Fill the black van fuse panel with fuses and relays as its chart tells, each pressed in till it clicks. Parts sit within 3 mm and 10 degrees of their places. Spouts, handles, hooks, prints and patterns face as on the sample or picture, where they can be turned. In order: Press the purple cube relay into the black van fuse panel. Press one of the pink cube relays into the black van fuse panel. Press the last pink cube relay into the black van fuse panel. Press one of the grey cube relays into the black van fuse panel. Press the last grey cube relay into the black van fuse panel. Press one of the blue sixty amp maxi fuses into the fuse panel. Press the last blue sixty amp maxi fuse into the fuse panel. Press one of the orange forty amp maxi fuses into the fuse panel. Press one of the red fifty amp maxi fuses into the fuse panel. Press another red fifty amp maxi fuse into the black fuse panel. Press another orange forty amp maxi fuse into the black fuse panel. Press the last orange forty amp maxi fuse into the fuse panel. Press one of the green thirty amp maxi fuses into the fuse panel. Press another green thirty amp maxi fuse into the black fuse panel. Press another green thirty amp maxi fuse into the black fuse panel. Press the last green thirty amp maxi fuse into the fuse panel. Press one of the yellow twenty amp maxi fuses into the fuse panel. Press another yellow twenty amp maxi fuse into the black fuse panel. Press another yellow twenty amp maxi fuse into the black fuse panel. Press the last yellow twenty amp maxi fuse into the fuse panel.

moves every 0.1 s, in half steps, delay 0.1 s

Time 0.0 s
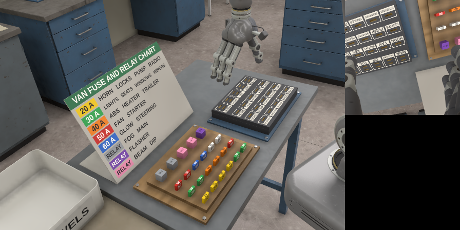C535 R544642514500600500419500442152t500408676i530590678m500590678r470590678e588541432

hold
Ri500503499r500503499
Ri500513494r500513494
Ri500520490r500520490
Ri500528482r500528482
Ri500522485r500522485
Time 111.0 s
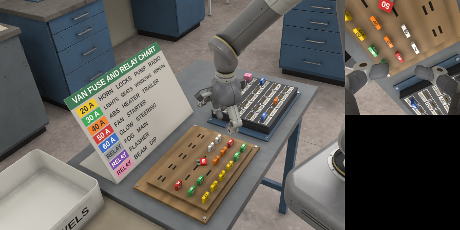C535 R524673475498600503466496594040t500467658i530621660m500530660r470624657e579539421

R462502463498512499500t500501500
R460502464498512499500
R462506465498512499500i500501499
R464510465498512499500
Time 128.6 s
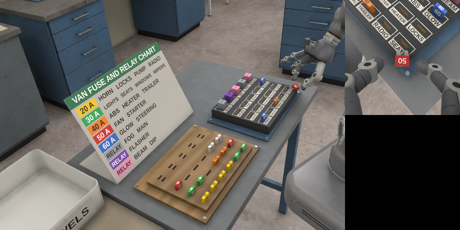C535 R612685556440579487482502598049t500459676i530624657m500531678r470624657e624581485

R504504499499502519500t500514496i500495505m500478493r500496504
R504502499498502518500t500503499i500501500m500497499r500501500
R504502501498502518500t500503500m500506501r500501499
R504502501499500519500t500499502
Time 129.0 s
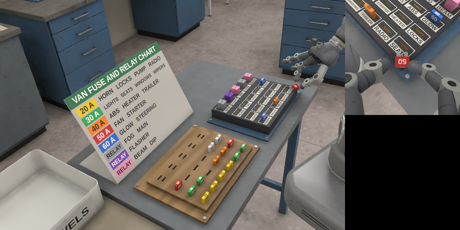C535 R613686556430570488483501599028t500468674i530623658m500520675r470624658e631587486

R504502499499502519500m500508502r500501499
R503502499499502519500
R503502499499502519500r500503497
R503504499498502518500r500504497
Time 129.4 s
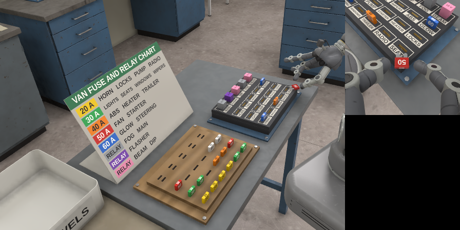C535 R613686556420559488484498599040t500467676i530624658m500530678r470622659e637593487

R502504501498502516500
R500502500499500515500r500503497
R501502498500500511500
R503502499499502508500
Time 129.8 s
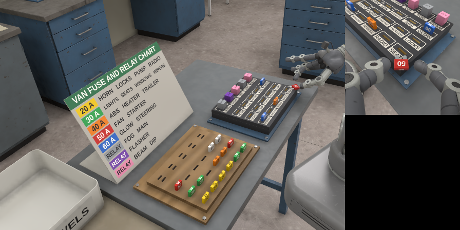C535 R613686556414549488485497599040t500467676i530624658m500531678r470625657e641599487

R500504500
R498510499
R494512500
R494514498
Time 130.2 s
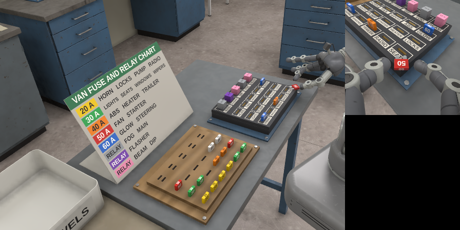C535 R613688556412547489486497599040t500467676i530624658m500531678r470625657e642601488

R496514499
R496514499
R496512499
R498510499
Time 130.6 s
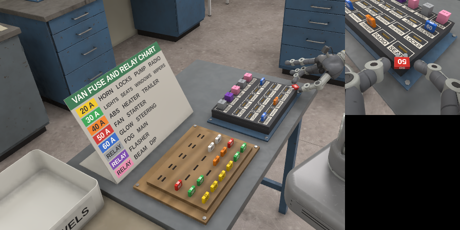C535 R612691556412547489486497599040t500467676i530624658m500531678r470625657e642602488

hold
hold
hold
Rt500506500m500495500
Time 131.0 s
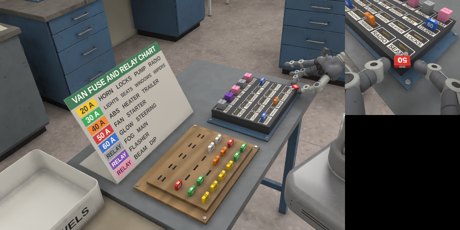C535 R612692556412547489486497599040t500467676i530624658m500531678r470625657e642603488

hold
hold
Rt500505500m500495500
Rt500504499i500500499m500495499r500499501
Rt500513496i500497502m500481494r500494505
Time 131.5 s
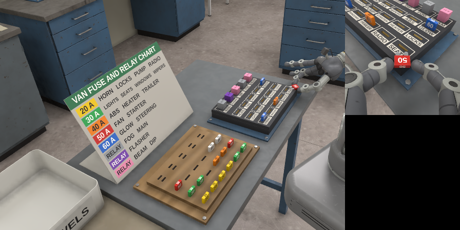C535 R612692556412547489486497599027t500474676i530624658m500524678r470625657e642603488

Rt500503499i500501499m500496499r500499501
Rt500510497i500501499m500487496r500496504
Rt500516494i500499501m500478491r500492506
Rt500515495i500494505m500478492r500492506
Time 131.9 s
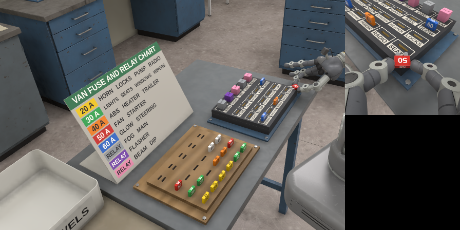C535 R612692556412547489486497599024t500476675i530619662m500523677r470620661e642603488

R500496500t500513496i500492506m500480493r500492506
R500492500t500512496i500492505m500482494r500492505
R498484499t500511497i500494504m500484495r500492505
R498478499t500510497i500494504m500485495r500492505
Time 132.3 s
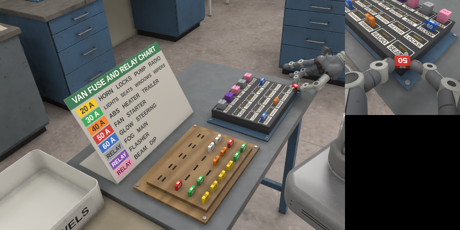C535 R612690556412547489486497599023t500476675i530610669m500523678r470609668e642601488

R500476500502498501500t500509497i500492505m500486495r500492505
R500480500506494500500t500508498i500493504m500487496r500492505
R500480500511488498500t500507498i500496502m500489496r500492504
R500474500514484497500i500497501m500489497r500494503
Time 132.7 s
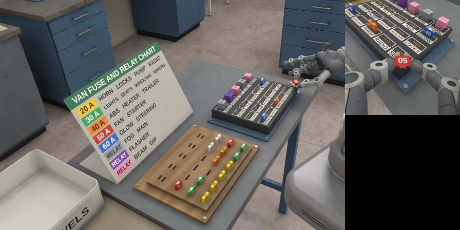C535 R612685555413548487481493598024t500476676i530602673m500523678r470600674e642599487

R496470501518482496500t500506498i500497501m500490497r500495502
R492468499523480496500i500496502m500491497r500496502
R489470496523478496500t500505498i500495502
R483472494523478496500m500492497
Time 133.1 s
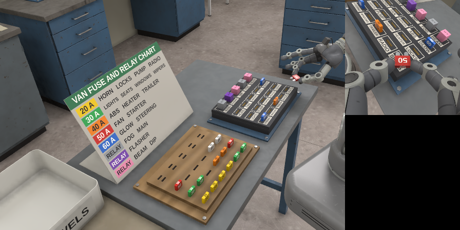C535 R611679555417554482466478592024t500475676i530598675m500523678r470595676e640594486

R477478492523478496500r500501500
R474484490523478496500t500506498m500491497r500501499
R470490489523478496500t500508497m500488496
R470494489524478494500t500510497m500485495
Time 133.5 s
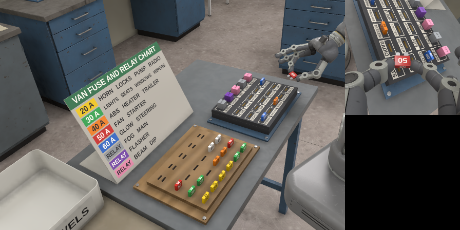C535 R605675553423560479451464579024t500475676i530595676m500523678r470595676e637587483

R469496486523478496500i500499500
R469496486523478496500t500510497m500484495r500499500
R470498489524478494500m500485495
R470498489523478496500
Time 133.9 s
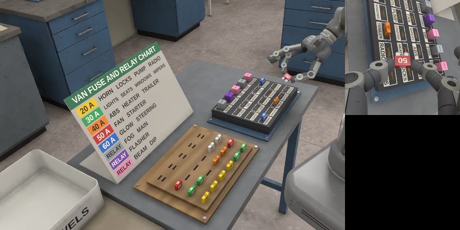C535 R598675550429567478437453562024t500476675i530594676m500523678r470594676e633580481

R469498486523478496500t500509497m500486495e477470487
R471498487523478496500
R469498486524478494500m500487496
R471498487524478494500
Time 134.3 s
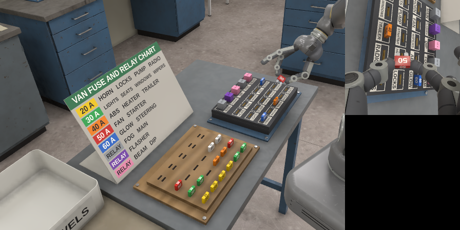C535 R592675548436574479426447541024t500476675i530594676m500523678r470594676e628573478

R468498488523478496500
R468498488523478496500
R469498486523478496500
R469498486523478496500
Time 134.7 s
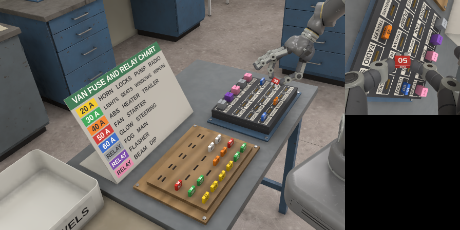C535 R585675545442579482419444517024t500476675i530594676m500523678r470594676e625567474

R471498487523480496500t500508498
R471498487523480496500
R471500485524478494500
R469498486525478494500m500488496
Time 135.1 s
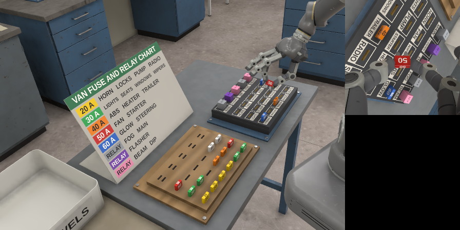C535 R578675542448584488416447494024t500475676i530594676m500523678r470594676e621562469

R469498486525478496500t500507498m500489497
R471498487523478496500m500490497
R471500487523478496500t500506498
R469500486523478496500m500491497
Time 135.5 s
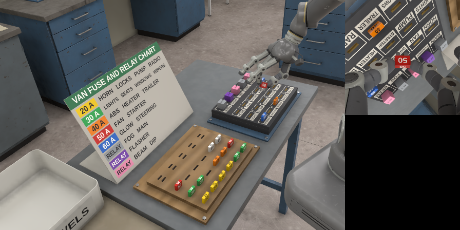C535 R572675540452588495417453470024t500475676i530594676m500523678r470594676e618557464

R469498485523478496500
R469498485523480496500t500505498
R471500487523480496500
R471500487523478496500
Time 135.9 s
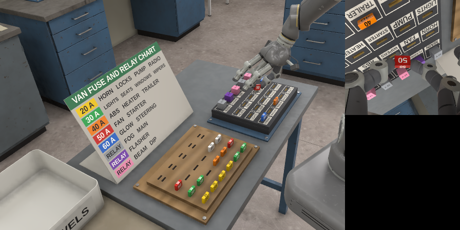C535 R565675537456590503422464449024t500475676i530594676m500523678r470594676e616553459

R471500487523478496500t500507498m500490497
R471502487523478496500t500508498m500488496
R471506485523478496500m500487496
R473510486525478496500
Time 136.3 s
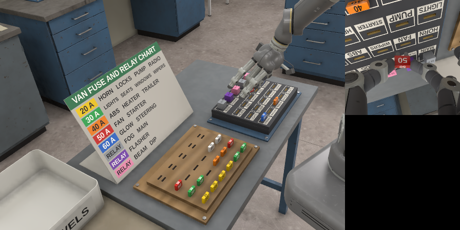C535 R558676534458590512432477430024t500475676i530594676m500523678r470594676e614550455

R476516489523480496500m500488496
R480522491520482497500
R484524492516484497500t500507498m500491497
R493524495513488498500t500506498e517510511
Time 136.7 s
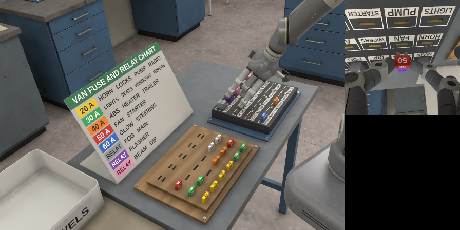C535 R554680532458589520442491419024t500475676i530594676m500523678r470594676e615550455

R499520497509494499500m500492497e519512511
R500514500e515510512
R500508500e508506507
Rt500507498m500490497
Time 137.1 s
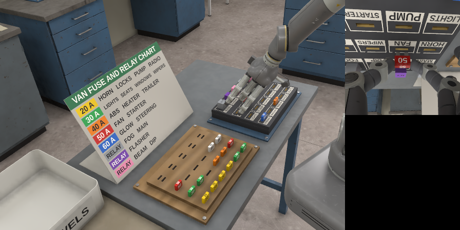C535 R553683532458588522444495417024t500475676i530594676m500523678r470594676e618552457

Rt500508497m500488496
Rm500487496
hold
R501504498499498502500
R503506499500496506500t500509497m500486495
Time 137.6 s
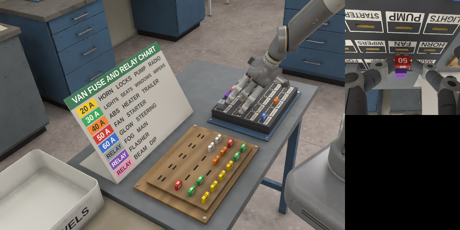C535 R553683532458588522445494417024t500476675i530594676m500523678r470594676e619553457

R504506501501498509500e545518512
R502506501
R501508498499500502500m500485495
R498510499
